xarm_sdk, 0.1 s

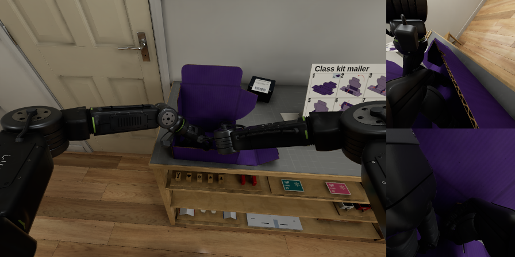R 589 -55 17, 27 1 -96, 96 -14 26, 2, tips 11 32 104, 19 47 105, 5 45 105, -8 34 56, -18 33 50. L 533 37 12, 19 -2 -98, -3 100 -3, 81, tips 12 11 102, 19 -86 105, 5 -90 105, -9 -34 55, -18 -32 50. Base. Head 6 46. Camera 128 8 530, 69 7 -72, 11 -99 0
right.set_servo_cartesian([588.5, -55.0, 17.4, 164.8, -2.4, 82.6])
right.set_gripper_position(23)
right.move_thumb(11.2, 31.7, 104.1)
right.move_index(19.4, 47.4, 105.2)
right.move_middle(5.0, 45.4, 104.5)
right.move_ring(-8.2, 34.0, 55.5)
right.move_little(-17.9, 32.8, 50.0)
left.set_servo_cartesian([532.5, 37.3, 12.4, -178.3, 11.0, -178.1])
left.set_gripper_position(850)
left.move_thumb(12.2, 11.0, 101.5)
left.move_index(19.2, -86.4, 104.8)
left.move_middle(5.3, -90.3, 105.4)
left.move_ring(-8.5, -33.9, 55.5)
left.move_little(-18.2, -32.5, 49.6)
base.move(0.0, 0.0, 0.0)
head.move(6.0, 46.0)

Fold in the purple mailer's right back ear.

right.set_servo_cartesian([588.5, -60.0, 14.6, 166.4, -2.6, 83.5])
right.set_gripper_position(55)
right.move_thumb(12.8, 30.1, 104.4)
right.move_index(20.0, 48.2, 104.8)
right.move_middle(6.0, 50.4, 105.5)
right.move_ring(-8.3, 34.0, 55.7)
right.move_little(-18.1, 32.3, 49.8)
left.set_servo_cartesian([532.5, 39.2, -0.2, -179.1, 10.7, -178.4])
left.set_gripper_position(755)
left.move_thumb(16.6, 6.8, 102.3)
left.move_index(21.0, -75.2, 107.9)
left.move_middle(5.2, -89.8, 105.5)
left.move_ring(-8.6, -33.8, 55.5)
left.move_little(-18.0, -32.5, 49.6)
base.move(0.1, 0.0, 0.0)
